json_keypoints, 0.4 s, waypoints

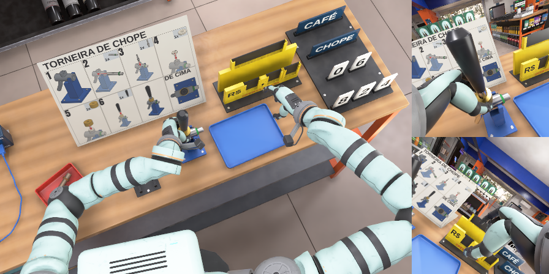R 526 -287 1079, 26 32 -91, 87 32 37, 40, tips 12 3 104, 13 76 105, 5 36 62. L 488 -51 996, 22 -42 -88, -89 -45 -1, 29, tips 13 -19 104, 18 -60 105, 3 -60 105. Base. Camera 18 -85 2197, 35 -2 -94, -5 -100 0
{"right": {"points": [494.9, -325.3, 1188.1, 500.0, -296.2, 1067.9, 552.7, -276.9, 1089.9], "thumb": [12.4, 2.9, 104.2], "index": [12.7, 75.6, 105.5], "middle": [4.7, 36.1, 62.4]}, "left": {"points": [462.4, -1.0, 1102.1, 466.7, -61.9, 996.0, 510.3, -40.1, 996.4], "thumb": [13.3, -18.6, 104.2], "index": [17.6, -60.0, 104.9], "middle": [3.0, -59.9, 104.7]}, "base": [0.0, 0.0, 0.000]}

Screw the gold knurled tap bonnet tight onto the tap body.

{"right": {"points": [495.2, -325.2, 1187.8, 500.2, -296.2, 1067.7, 553.0, -276.9, 1089.6], "thumb": [12.5, 3.0, 104.2], "index": [12.7, 75.9, 105.5], "middle": [5.2, 36.2, 62.0]}, "left": {"points": [515.2, 0.2, 1101.9, 474.0, -41.7, 995.9, 503.6, -57.0, 995.7], "thumb": [12.9, -31.8, 101.2], "index": [17.4, -49.7, 103.5], "middle": [3.1, -54.7, 104.0]}, "base": [0.1, 0.1, 0.000]}
